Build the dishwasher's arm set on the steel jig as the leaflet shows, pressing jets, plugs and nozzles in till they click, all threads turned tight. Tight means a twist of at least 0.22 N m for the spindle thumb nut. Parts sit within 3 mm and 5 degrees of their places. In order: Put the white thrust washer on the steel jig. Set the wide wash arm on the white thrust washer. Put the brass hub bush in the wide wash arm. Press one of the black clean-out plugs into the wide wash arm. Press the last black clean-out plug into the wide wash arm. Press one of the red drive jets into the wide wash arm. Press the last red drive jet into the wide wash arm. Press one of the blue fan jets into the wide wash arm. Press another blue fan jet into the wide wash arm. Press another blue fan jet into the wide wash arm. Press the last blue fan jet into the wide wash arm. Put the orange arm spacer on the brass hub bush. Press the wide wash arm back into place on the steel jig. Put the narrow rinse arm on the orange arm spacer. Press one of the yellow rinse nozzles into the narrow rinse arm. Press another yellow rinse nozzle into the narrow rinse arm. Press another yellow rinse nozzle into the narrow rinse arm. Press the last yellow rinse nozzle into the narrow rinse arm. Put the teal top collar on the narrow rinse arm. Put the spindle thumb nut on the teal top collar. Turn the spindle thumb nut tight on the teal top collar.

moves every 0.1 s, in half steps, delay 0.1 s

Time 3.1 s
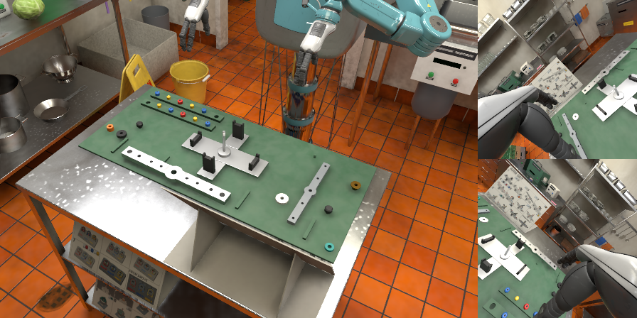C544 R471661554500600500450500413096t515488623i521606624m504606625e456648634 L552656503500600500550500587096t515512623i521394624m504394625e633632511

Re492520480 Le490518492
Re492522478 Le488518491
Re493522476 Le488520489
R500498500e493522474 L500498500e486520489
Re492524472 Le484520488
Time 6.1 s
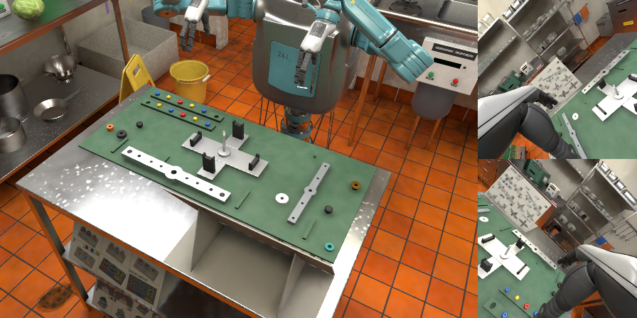C544 R471661554500600500450500413096t515488623i521606624m504606625e439656614 L552656503500600500550500587096t515512623i521394624m504394625e621646498

L500504500
hold
hold
R500500500
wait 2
L500500500
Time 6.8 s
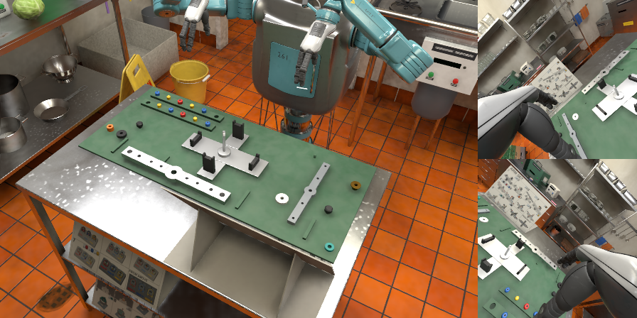C544 R471661554500600500450500413096t515488623i521606624m504606625e439656614 L552657503500600500550500587096t515512623i521394624m504394625e621646498

Li499500500m500508500
Li497500500m500530494
Li495500500m501553474
Li495500500m502551454
Lm501529458
hold
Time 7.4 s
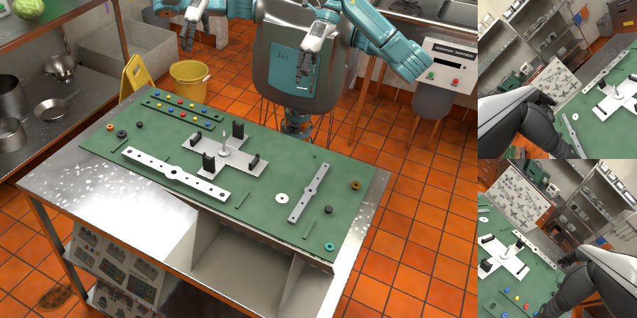C544 R471661554500600500450500413096t515488623i521606624m504606625e439656614 L552657503500600500550500587076t515512623i517395624m505447599e621646498

Lm501501492
Lm500501497
hold
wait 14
L498502498i500502501
L495516487t500494502i500512502e514500501
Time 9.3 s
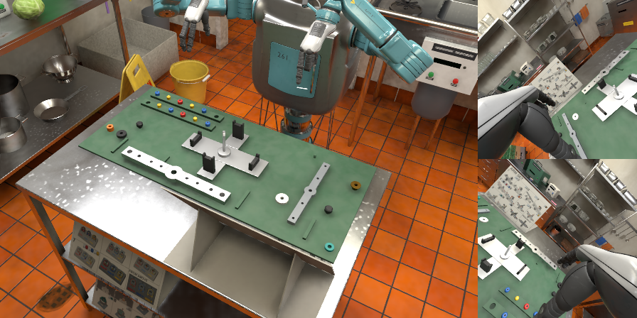C544 R471661554500600500450500413096t515488623i521606624m504606625e439656614 L552657503500600500550500587072t515512623i515395624m506457574e621646498

L492536470t500489501i500517499e526504502
L488560452503500505500t500489501i500514497e541516499
L484580439506500509500t500490500i500510490e542542497
L482594433506500511500t500491495i501510484e536558495
L482600431507500514500t500489489i500503492
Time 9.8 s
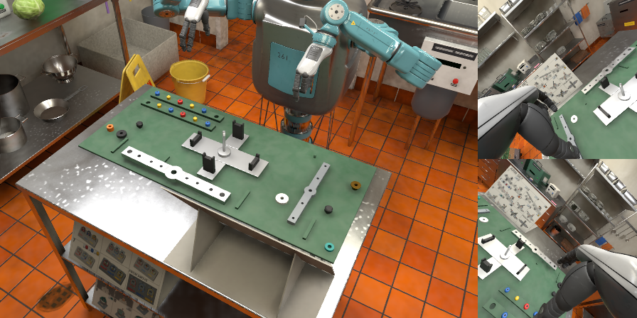C544 R471661554500600500450500413096t515488623i521606624m504606625e439656614 L549671492496600503550499587047t515499624i515417618m506457574e628650498

L482602433507500516500t500488483i500503492
L482602433506500518500t500487494i500506498m500500499
L482604433508500518500t499502501i500502497m500499500
L482604433509500516500t500500496
L481604435509498516500m500500501
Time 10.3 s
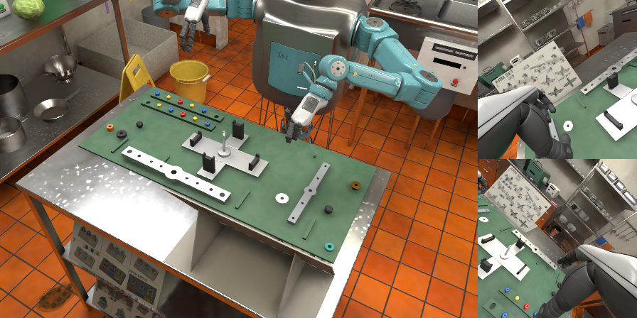C544 R471661554500600500450500413096t515488623i521606624m504606625e439656614 L543698475483598511550499587031t515485614i516423608m506456574e635668498

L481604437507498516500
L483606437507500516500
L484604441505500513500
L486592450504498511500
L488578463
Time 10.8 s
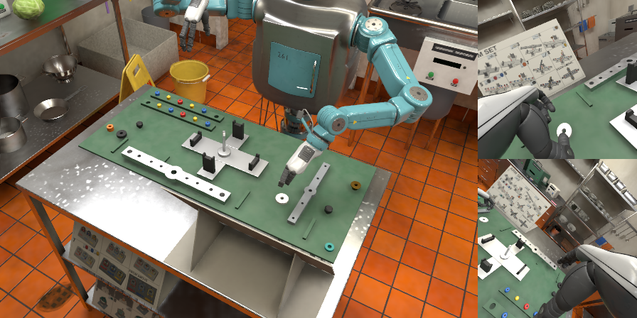C544 R471661554500600500450500413096t515488623i521606624m504606625e439656614 L538725459471594517550499587030t516485607i516422608m506457575e633682499

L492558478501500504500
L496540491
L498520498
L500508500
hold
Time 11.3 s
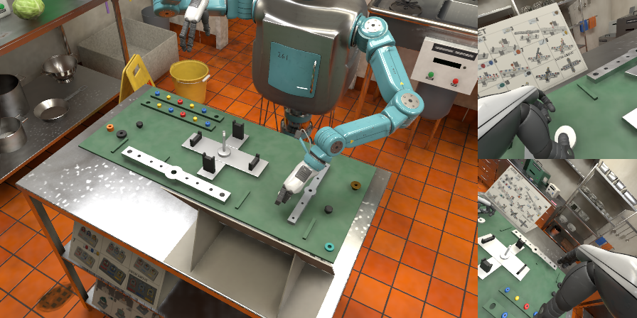C544 R471661554500600500450500413096t515488623i521606624m504606625e439656614 L537736455469593518550500587030t516485607i516422608m506457575e629688501

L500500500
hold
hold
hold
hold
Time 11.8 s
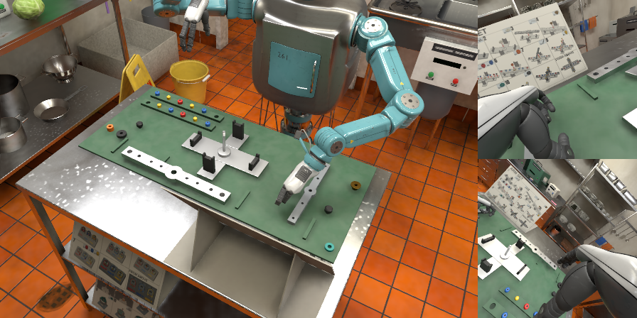C544 R471661554500600500450500413096t515488623i521606624m504606625e439656614 L537736455469593518550500587030t516485607i516422608m506457575e630689501

L508492512
L517486526
L530490543e547490508
L537498555
L531508546
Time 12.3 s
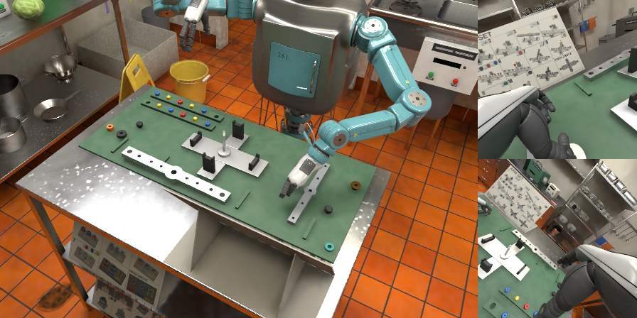C544 R471661554500600500450500413096t515488623i521606624m504606625e439656614 L542734461469593518549500587030t516485607i516422608m506457575e635687501

L518512528
L507510514
hold
hold
hold
hold
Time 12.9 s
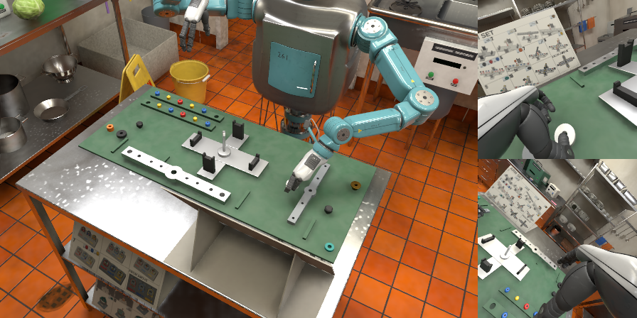C544 R471661554500600500450500413096t515488623i521606624m504606625e439656614 L545736467469593518550500587030t516485607i516422608m506457575e642688504

L505492505
L508488512
L507498514
L506510511
L505510507
hold
